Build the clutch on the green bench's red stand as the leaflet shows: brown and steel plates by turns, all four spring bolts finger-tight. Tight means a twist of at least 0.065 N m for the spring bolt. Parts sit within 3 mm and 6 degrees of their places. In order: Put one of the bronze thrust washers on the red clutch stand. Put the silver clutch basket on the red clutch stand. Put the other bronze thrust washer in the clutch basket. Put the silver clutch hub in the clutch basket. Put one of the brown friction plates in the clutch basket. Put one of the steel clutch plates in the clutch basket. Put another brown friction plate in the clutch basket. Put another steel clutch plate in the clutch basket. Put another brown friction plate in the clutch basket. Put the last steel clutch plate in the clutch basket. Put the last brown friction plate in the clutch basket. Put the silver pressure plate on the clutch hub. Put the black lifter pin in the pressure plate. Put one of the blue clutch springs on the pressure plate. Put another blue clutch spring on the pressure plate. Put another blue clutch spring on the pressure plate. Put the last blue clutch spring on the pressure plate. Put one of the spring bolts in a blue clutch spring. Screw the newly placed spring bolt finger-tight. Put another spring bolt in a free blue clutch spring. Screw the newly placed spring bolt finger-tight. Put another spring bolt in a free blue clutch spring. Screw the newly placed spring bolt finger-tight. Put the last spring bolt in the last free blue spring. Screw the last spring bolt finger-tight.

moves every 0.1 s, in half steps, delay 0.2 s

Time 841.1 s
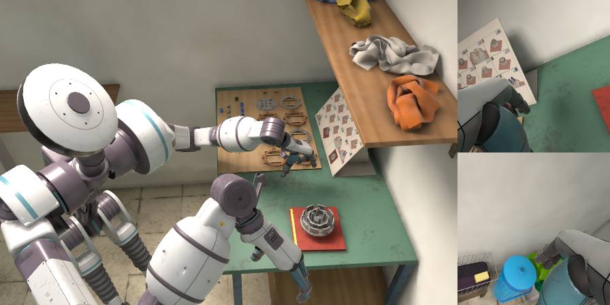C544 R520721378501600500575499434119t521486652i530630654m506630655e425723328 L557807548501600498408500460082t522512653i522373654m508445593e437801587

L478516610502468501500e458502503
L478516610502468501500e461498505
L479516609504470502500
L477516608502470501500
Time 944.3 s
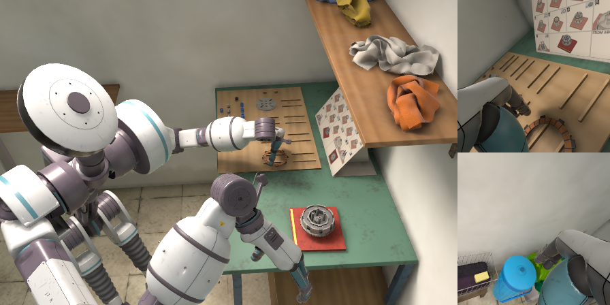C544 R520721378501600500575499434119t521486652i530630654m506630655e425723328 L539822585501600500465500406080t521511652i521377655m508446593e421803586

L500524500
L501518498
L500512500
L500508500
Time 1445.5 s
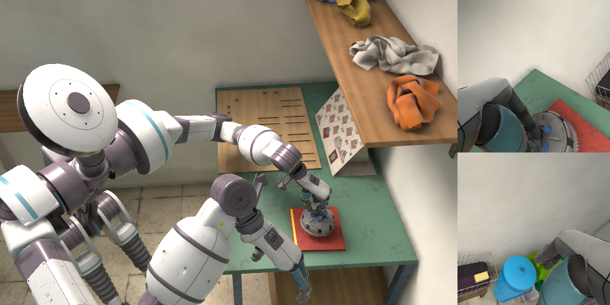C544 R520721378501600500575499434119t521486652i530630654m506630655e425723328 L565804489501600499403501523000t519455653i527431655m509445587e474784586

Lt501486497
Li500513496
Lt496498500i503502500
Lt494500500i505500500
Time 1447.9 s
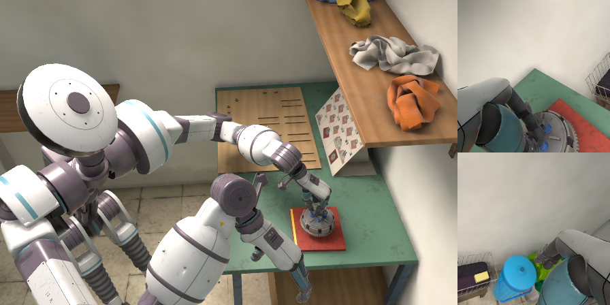C544 R520721378501600500575499434119t521486652i530630654m506630655e425723328 L564804489501600499403501523000t514451653i532433656m509445587e474784586

Lt498504499i502497499
Lt504507500i496493500
Lt511508500i491492500
Lt512507501i489492501
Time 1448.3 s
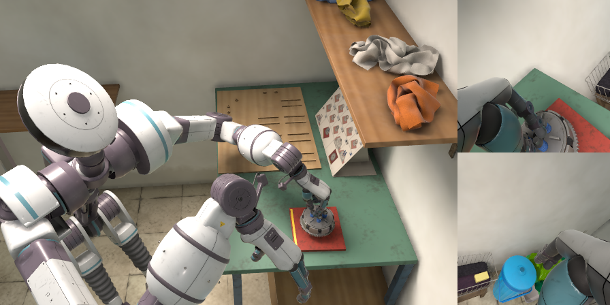C544 R520721378501600500575499434119t521486652i530630654m506630655e425723328 L564804489500600499403501523000t508451653i537433655m509445587e474784586

Lt509502500i492497500
Lt505494499i497506499
Lt503488497i501513497
Lt502486497i502514497
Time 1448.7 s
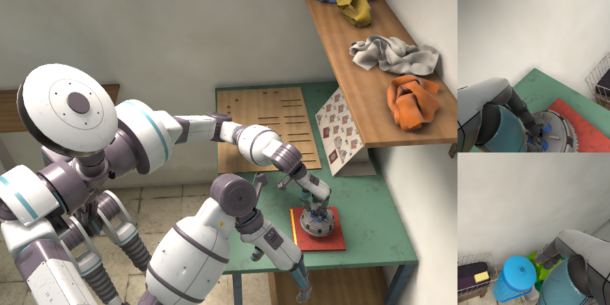C544 R520721378501600500575499434119t521486652i530630654m506630655e425723328 L564804489500600499403501523004t521460653i525425655m509445587e474784586

Lt499488497
Li502512497
Lt498488496i503512496
Lt499487497i504512496
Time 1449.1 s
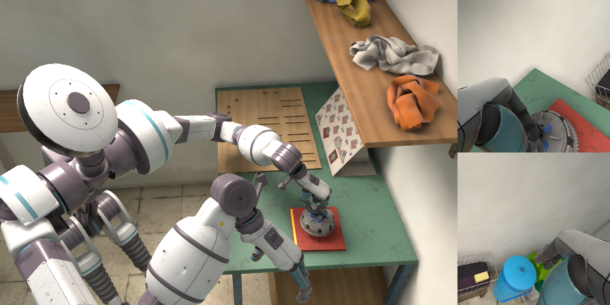C544 R520721378501600500575499434119t521486652i530630654m506630655e425723328 L565804489501600499403501523000t521455653i525430655m509445587e474784586

Lt499486497i504512496
Li503512496
Lt501486497i502513496
Lt501486498
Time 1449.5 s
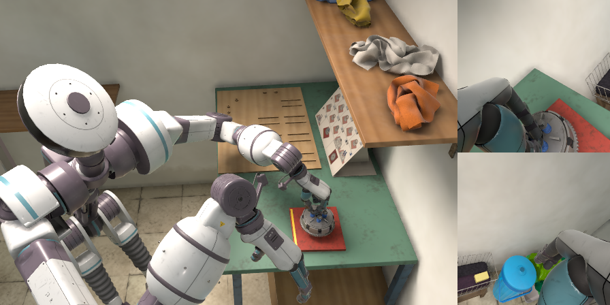C544 R520721378501600500575499434119t521486652i530630654m506630655e425723328 L565804489501600499403501523000t518454653i529431655m509445587e474784586

Li499513497
Lt495499500i502501500
Lt494501499i505499499
Lt496503499i504497499
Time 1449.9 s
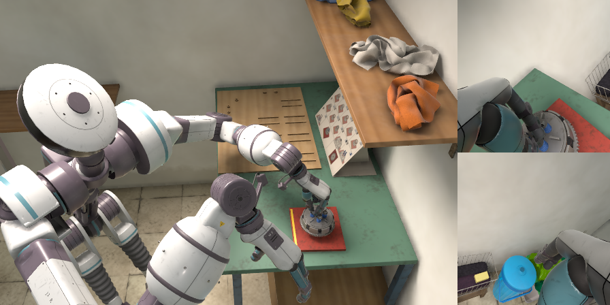C544 R520721378501600500575499434119t521486652i530630654m506630655e425723328 L564804489501600499403501523000t513450654i533434656m509445587e474784586

Lt501506499i499494499
Lt508508500i493492500
Lt512507500i489492500
Lt511504500i491495501
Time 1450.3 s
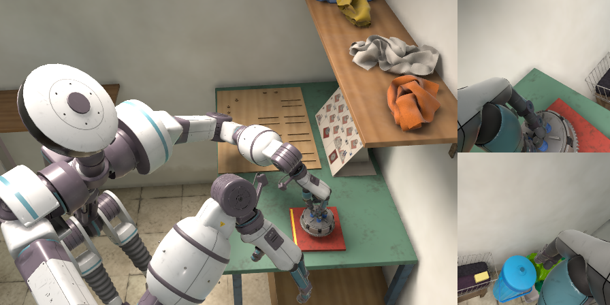C544 R520721378501600500575499434119t521486652i530630654m506630655e425723328 L564804489500600499403501523000t509453653i536433654m509445587e474784586

Lt507497499i495503499
Lt503490498i499510498
Lt502487497i501513497
Lt499488498i502512498
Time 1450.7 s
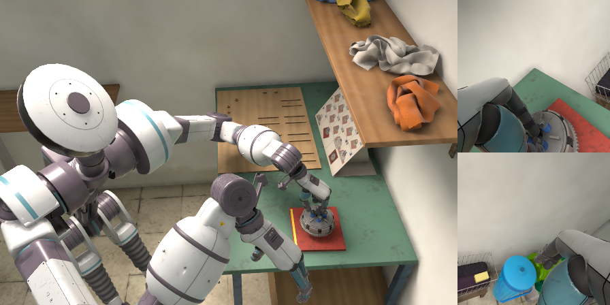C544 R520721378501600500575499434119t521486652i530630654m506630655e425723328 L564804489500600499403501523002t522458652i525426655m509445587e474784586

Li502512497
Lt498488497i503512496
Li503512496
Lt499487497i504512496
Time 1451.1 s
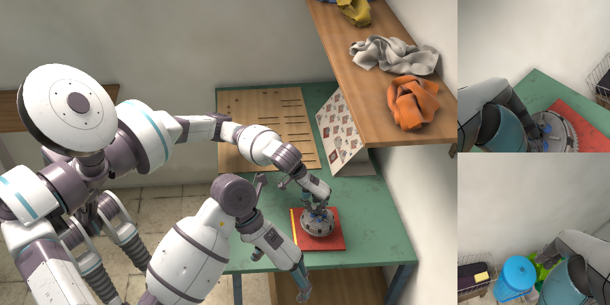C544 R520721378501600500575499434119t521486652i530630654m506630655e425723328 L564804489501600499403501523000t521455653i525430655m509445587e474784586

Lt499486497i504512496
Lt499486497i503513496
Lt500486497
Li500513497
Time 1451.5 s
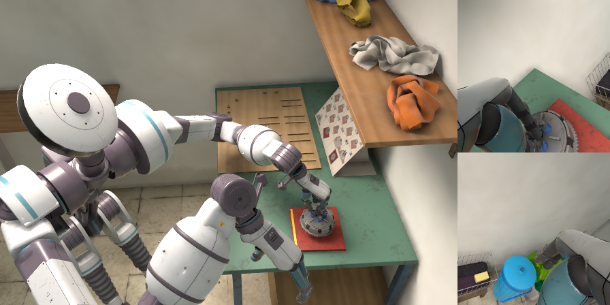C544 R520721378501600500575499434119t521486652i530630654m506630655e425723328 L564804489501600499403501523000t518454653i529431655m509445587e474784586

Lt496498500i502502500
Lt495500500i505500500
Lt495502500i504499499
Lt499505500i501496500
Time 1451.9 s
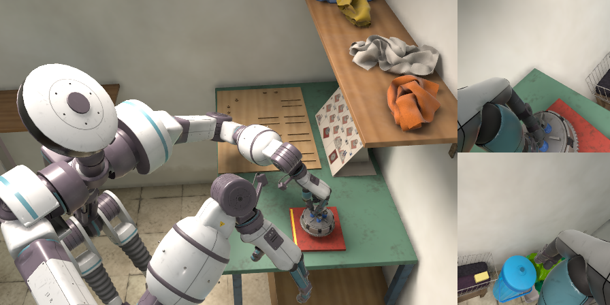C544 R520721378501600500575499434119t521486652i530630654m506630655e425723328 L564804489501600499403501523000t513450653i533434656m509445587e474784586

L500502500t505507500i495493500
Lt511508500i490492500
Lt512506500i490493500
Lt508500499i493498500
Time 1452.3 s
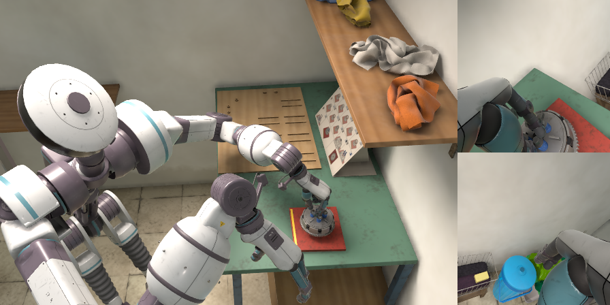C544 R520721378501600500575499434119t521486652i530630654m506630655e425723328 L564804489500600499403501523000t510454653i534432655m509445587e474784586

Lt504493499i497507499
Lt503487498i501513498
Lt500487497i502514497
Lt499488497
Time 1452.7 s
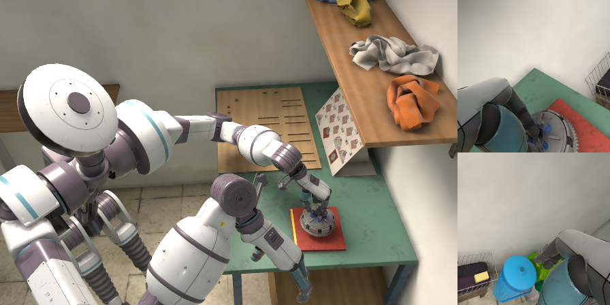C544 R520721378501600500575499434119t521486652i530630654m506630655e425723328 L565804489500600499403501523001t522457652i524427655m509445587e474784586

Li502512496
Lt498488497i503512496
Lt499487497i504512496
Lt499486497i504512496
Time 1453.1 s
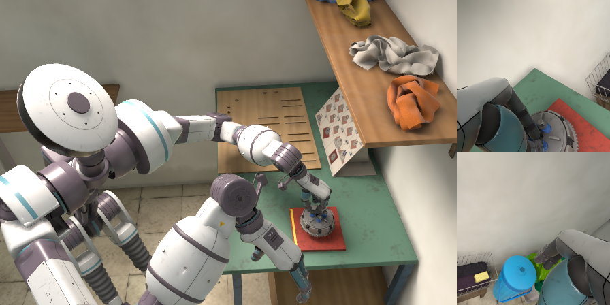C544 R520721378501600500575499434119t521486652i530630654m506630655e425723328 L565804489501600499403501523000t521455653i525430655m509445587e474784586

Lt499486497i503513496
Lt500486497i502513496
hold
Lt496496499i503504499
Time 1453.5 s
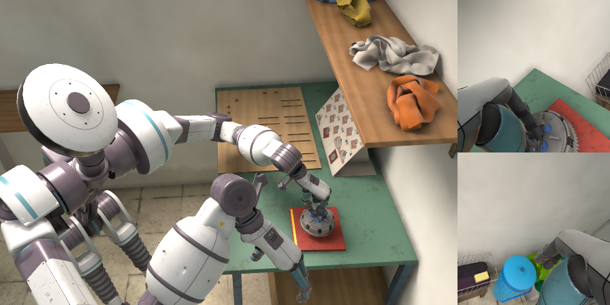C544 R520721378501600500575499434119t521486652i530630654m506630655e425723328 L564804489501600499403501523000t517453654i530431655m509445587e474784586

Lt494498499i504501499
Lt493500500i505500500
Lt497502500i503498500
Lt503506500i498495500
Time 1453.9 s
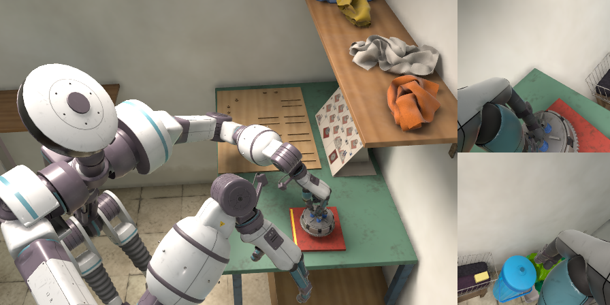C544 R520721378501600500575499434119t521486652i530630654m506630655e425723328 L565804489501600499403501523000t512451653i534433655m509445587e474784586

Lt510508500i492492500
Lt512507500i489492501
L502502501t509503500i491495501
Lt505496498i495504499
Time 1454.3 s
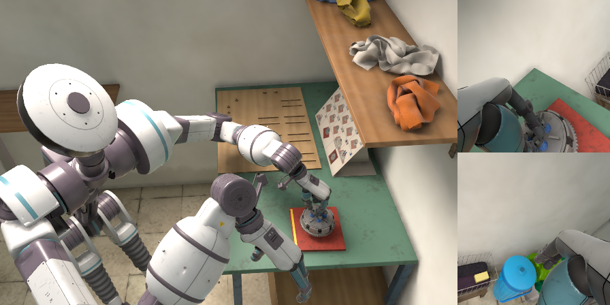C544 R520721378501600500575499434119t521486652i530630654m506630655e425723328 L564804489501600499403501523000t513456653i533431654m509445587e474784586

Lt503489497i500511497
Lt503486497i502514497
Lt499488497i502513497
Lt499488497
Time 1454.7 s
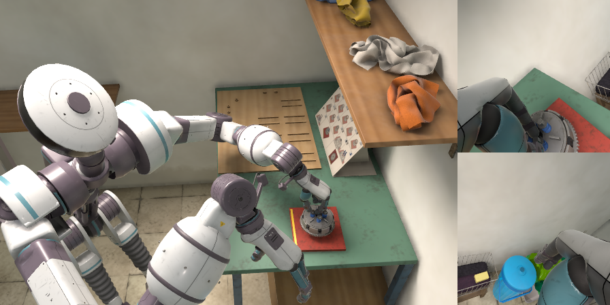C544 R520721378501600500575499434119t521486652i530630654m506630655e425723328 L565804489500600499403501523000t522457652i524428655m509445587e474784586

Li502512496
Li503512496
Lt499487497
Li503512496
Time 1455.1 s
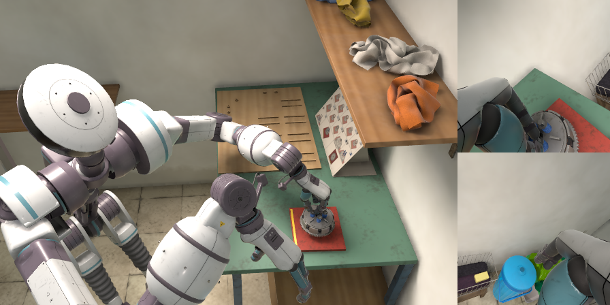C544 R520721378501600500575499434119t521486652i530630654m506630655e425723328 L565804489501600499403501523000t521456653i524430655m509445587e474784586

hold
Lt501489497i502512496
Lt502489497i502512496
Lt499502500i503500500
Lt498505501i504497500
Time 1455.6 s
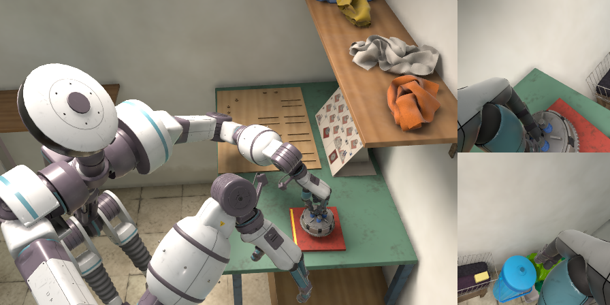C544 R520721378501600500575499434119t521486652i530630654m506630655e425723328 L565804490501600499403501523000t517452653i527430655m509445587e474784586

Lt498506500
Lt501505500i500497499
Lt504504500i496497500
Lt506503500i494497500
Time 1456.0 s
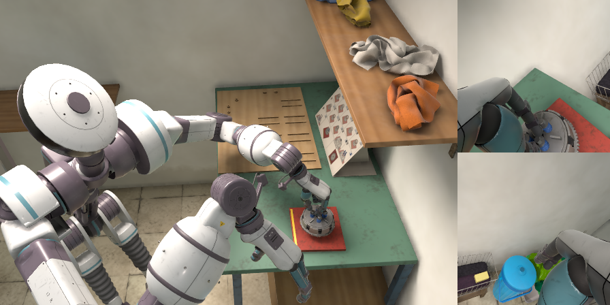C544 R520721378501600500575499434119t521486652i530630654m506630655e425723328 L565804489501600499403501523000t515457653i531428655m509445587e474784586

Lt506501500i495498500
Lt504496499i497503499
Lt503490498i500509498
Lt502486498i501514498
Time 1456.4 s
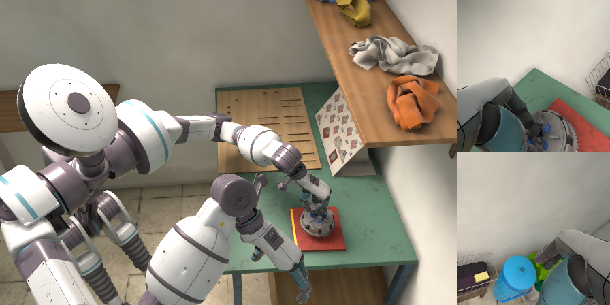C544 R520721378501600500575499434119t521486652i530630654m506630655e425723328 L564804489500600499403501523004t521460653i525425655m509445587e474784586

Lt499488497i502513497
hold
Li502512496
hold
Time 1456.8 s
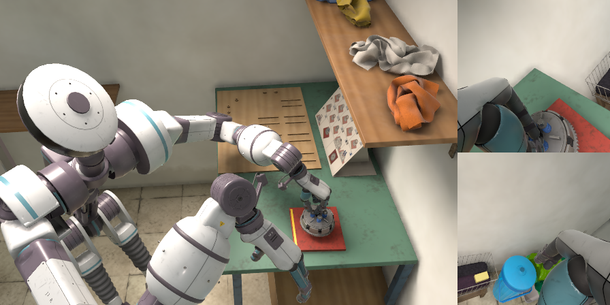C544 R520721378501600500575499434119t521486652i530630654m506630655e425723328 L565804489501600499403501523000t521456653i525429655m509445587e474784586

Lt499488497
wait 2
Li503512496
hold
Lt499500500i501500500
Lt500503500i501497500
Lt501505500i501496500
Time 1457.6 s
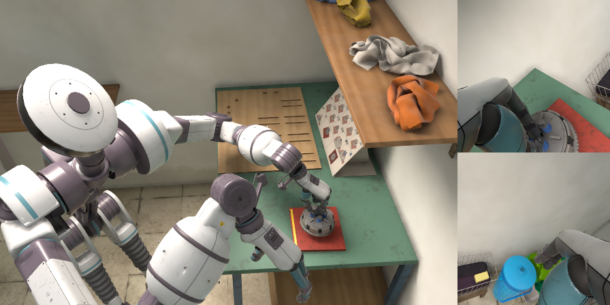C544 R520721378501600500575499434119t521486652i530630654m506630655e425723328 L565804489501600499403501523000t519455653i526430655m509445587e474784586

Li500497500
L500500500t501502500i499498500
Lt502501500i498499500
hold
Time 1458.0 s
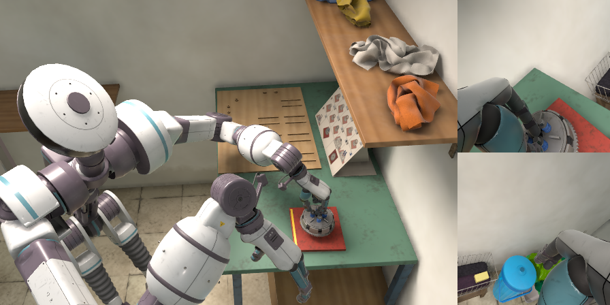C544 R520721378501600500575499434119t521486652i530630654m506630655e425723328 L564804489500600499403501523004t520459653i526425655m509445587e474784586

Lt502498500i499502500
Lt502493499i500507499
Lt502488497i501513497
Lt502487497i502514497
Lt499488497
hold
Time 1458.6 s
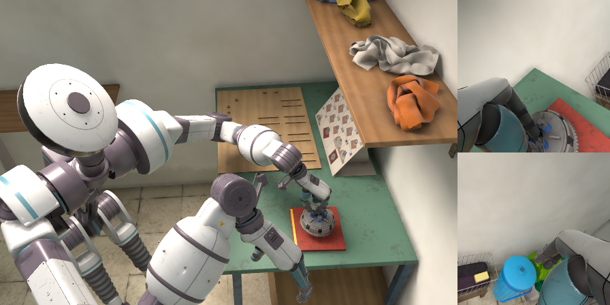C544 R520721378501600500575499434119t521486652i530630654m506630655e425723328 L565804489501600499403501523000t522456653i524428655m509445587e474784586

Li502512496
hold
hold
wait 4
Lt502493498i501507497
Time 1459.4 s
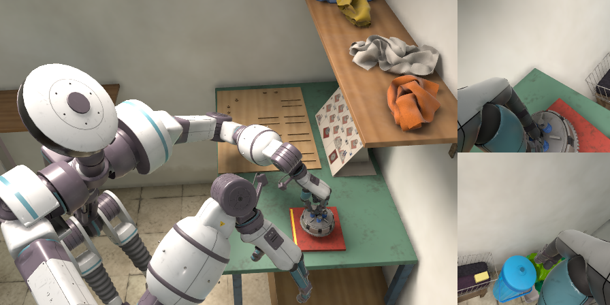C544 R520721378501600500575499434119t521486652i530630654m506630655e425723328 L565804489501600499403501523000t520455653i525430656m509445587e474784586

Lt501500499i500500499
Lt501505500i501495500
hold
hold
Li500499500
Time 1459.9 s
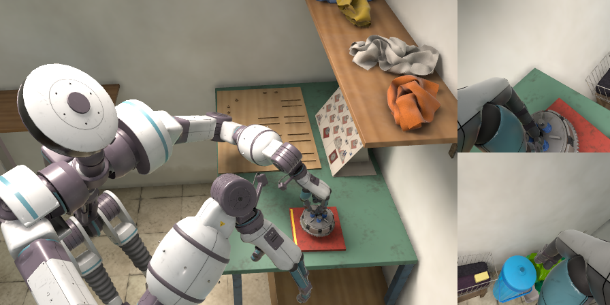C544 R520721378501600500575499434119t521486652i530630654m506630655e425723328 L565804489501600499403501523001t520458653i525427655m509445587e474784586

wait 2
Li499499500m500500503
Lt501500501i498499500m500500505
hold
L500500500500494500500t501501500i499498499m500500503
L500500500500484500500i499498500
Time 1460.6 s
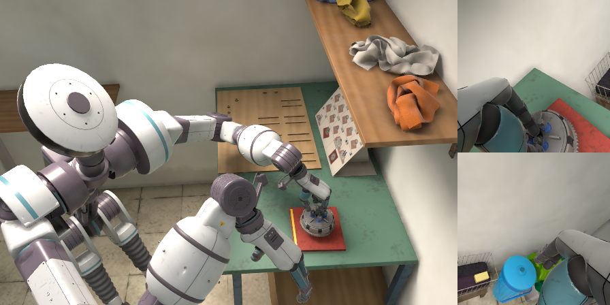C544 R520721378501600500575499434119t521486652i530630654m506630655e425723328 L564804489500600499403501523005t521460653i525424655m509445590e474784586

L498500499500474500500
L499498497500470500500
L501498498500470500500
L501500498500472500500
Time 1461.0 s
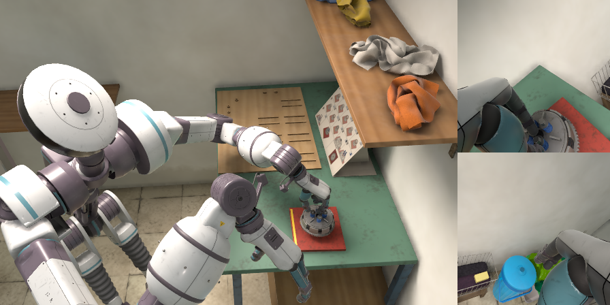C544 R520721378501600500575499434119t521486652i530630654m506630655e425723328 L564804489500600499401501514007t521461653i523422655m509445593e475786585

L498500499500478500500
L498500499
L500500500
hold
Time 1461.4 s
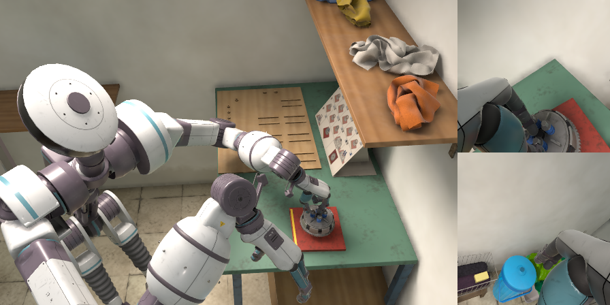C544 R520721378501600500575499434119t521486652i530630654m506630655e425723328 L565804489501600498400500494007t521461653i523422655m509445593e478788581

Lt500497500i501505500
Lt500496500i501506500
Lt500496500i501507499
Lt500496500i501507499
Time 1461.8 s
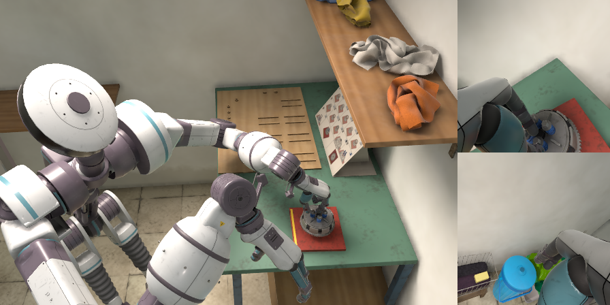C544 R520721378501600500575499434119t521486652i530630654m506630655e425723328 L565804489501600498400501493003t522459653i524426655m509445593e478788580

Lt500496500i500504500
Lt500496499i500505499m500500499
Lt500494498i501506498m500500498
Lt501491497i502510497m500500496
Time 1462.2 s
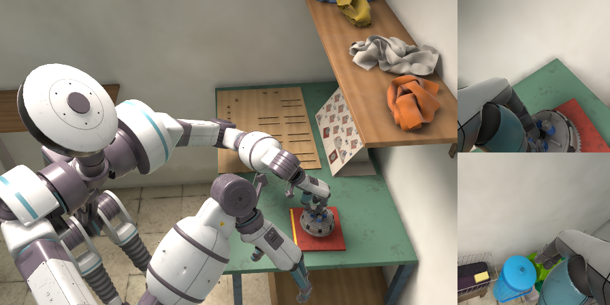C544 R520721378501600500575499434119t521486652i530630654m506630655e425723328 L565804489501600498400501493000t522457653i524429656m509445593e478788580

Lt501490497i502510497m500500496
Li502511497m500500496
Lt501489497i502512496
Lt501488497m500500498
Lt501487496i502513495
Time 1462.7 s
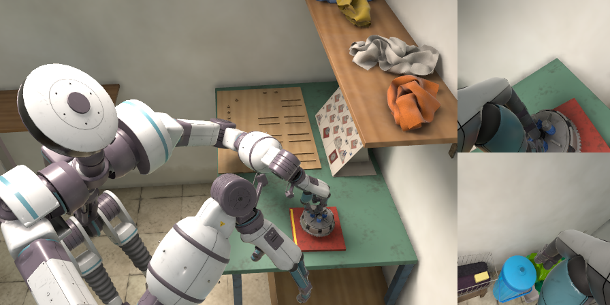C544 R520721378501600500575499434119t521486652i530630654m506630655e425723328 L565804489501600498400501493000t522456653i525430655m509445588e478788580

hold
Lt501485496i502515495m500500499
Lt501484495i502516494m500500498
hold
Lt502483494i503518493
hold
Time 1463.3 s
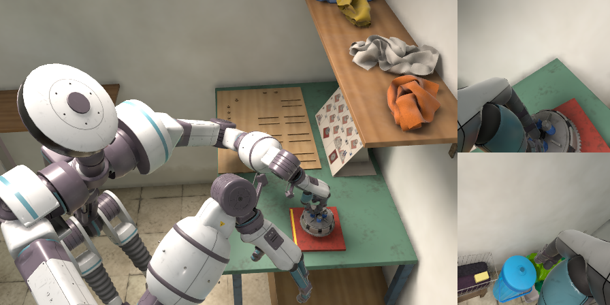C544 R520721378501600500575499434119t521486652i530630654m506630655e425723328 L565804489501600498400501493000t521455653i524431655m509445586e478788580

Lt502481493i503519492m500500499
hold
Lt503479493i504521492m500500498
hold
Lt503478492i504523491
Lt503477491i503524490m500500499
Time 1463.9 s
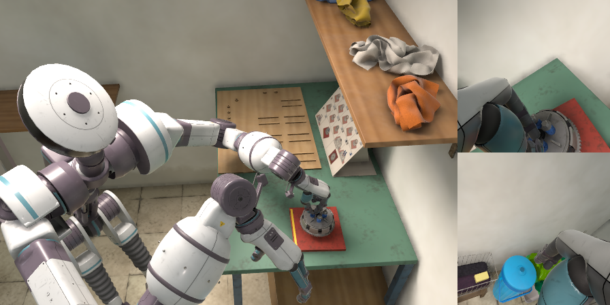C544 R520721378501600500575499434119t521486652i530630654m506630655e425723328 L565804489501600498400501493000t521455653i524431655m509445583e478788580

hold
Lt503475491i503525489m500500499
Lt506475490i497523488
Lt506476491i497520490m500500499
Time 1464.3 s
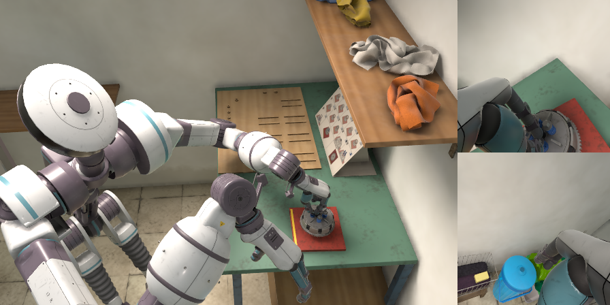C544 R520721378501600500575499434119t521486652i530630654m506630655e425723328 L564804489501600498400501493000t520454652i533434655m509445582e478788580

L503498506502498501500t508479492i500520490
L502492510t504491497i500507496m500500504
L501488512t498507501i498492500m500501509
Lt498512502i498487501m500501510
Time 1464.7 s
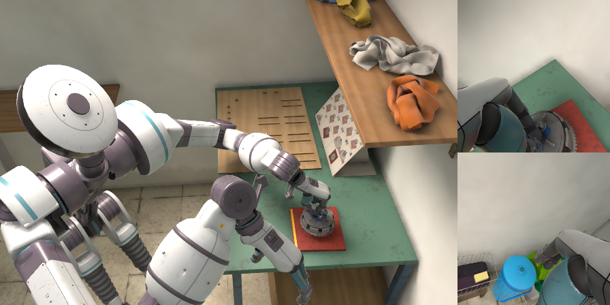C544 R520722377501600500575500434119t521486652i530630654m506630655e425723328 L564804487501600498400501493000t523449651i526436654m509445581e478788580

L499492511t497513502i498488501m500500507
L500506504t497510501i499491501
L503510499t499503500i500498500m500499502e500496504
L501508498
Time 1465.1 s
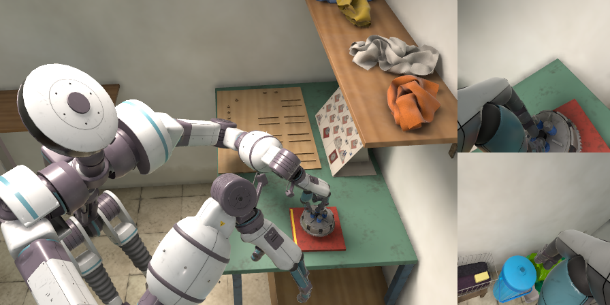C544 R520721378501600500575499434119t521486652i530630654m506630655e425723329 L564802489500600498400500492003t522459653i524424654m509446591e479788580

L500504500t500498500
hold
hold
Lt500498500
